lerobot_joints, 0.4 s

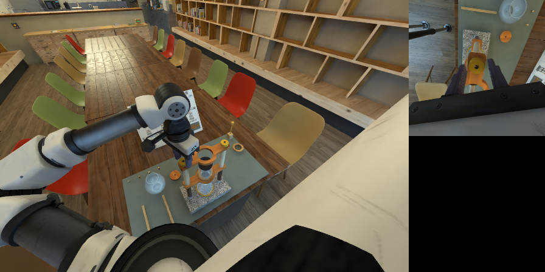R joints -44 96 65 138 67 102 155, 505 -126 1068, 0 0 -100, 95 31 0, 41. Torso joints 672. Base. Head -32 46. Camera 238 -42 1465, 59 -37 -72, -53 -85 0
{"j1.pos": -44.0, "j2.pos": 95.9, "j3.pos": 65.1, "j4.pos": 137.8, "j5.pos": 67.2, "j6.pos": 101.9, "j7.pos": 154.7, "grip.pos": 38, "t1.pos": 672.1, "forward.pos": 0.0, "left.pos": 0.0, "turn_left.pos": 0.0, "pan.pos": -31.9, "tilt.pos": 46.2}

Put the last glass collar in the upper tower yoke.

{"j1.pos": -43.7, "j2.pos": 99.1, "j3.pos": 60.4, "j4.pos": 134.8, "j5.pos": 61.9, "j6.pos": 103.6, "j7.pos": 155.2, "grip.pos": 38, "t1.pos": 672.2, "forward.pos": -0.1, "left.pos": 0.0, "turn_left.pos": 0.0, "pan.pos": -31.9, "tilt.pos": 46.2}
